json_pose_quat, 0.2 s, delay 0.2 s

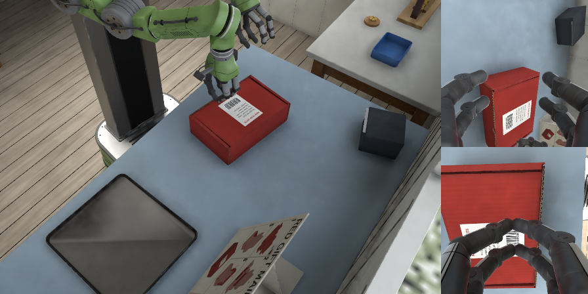R 516 -38 139, 0 1 -100, -100 1 0, 0, tips 18 -8 145, 18 4 145, -18 6 145, -18 -6 145. L 452 182 181, 64 -1 -77, 77 -1 64, 65, tips 18 41 146, 18 -41 147, -18 -41 147, -18 41 147. Base. Camera 1102 -607 976, -43 42 -80, 69 73 1
{"right": {"position": [0.516, -0.038, 0.139], "rotation": [0.004, -0.702, 0.712, 0.000], "gripper": 0.000, "thumb": [0.018, -0.008, 0.145], "index": [0.018, 0.004, 0.145], "middle": [-0.018, 0.006, 0.145], "ring": [-0.018, -0.006, 0.145]}, "left": {"position": [0.452, 0.182, 0.181], "rotation": [0.244, 0.669, 0.661, 0.239], "gripper": 0.065, "thumb": [0.018, 0.041, 0.146], "index": [0.018, -0.041, 0.147], "middle": [-0.018, -0.041, 0.147], "ring": [-0.018, 0.041, 0.147]}, "base": [0.000, 0.000, 0.000]}

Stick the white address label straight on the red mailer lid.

{"right": {"position": [0.525, -0.150, 0.161], "rotation": [0.000, -0.702, 0.712, 0.001], "gripper": 0.040, "thumb": [0.018, -0.028, 0.147], "index": [0.018, 0.028, 0.147], "middle": [-0.018, 0.028, 0.147], "ring": [-0.018, -0.028, 0.147]}, "left": {"position": [0.452, 0.181, 0.181], "rotation": [0.243, 0.669, 0.661, 0.240], "gripper": 0.066}}
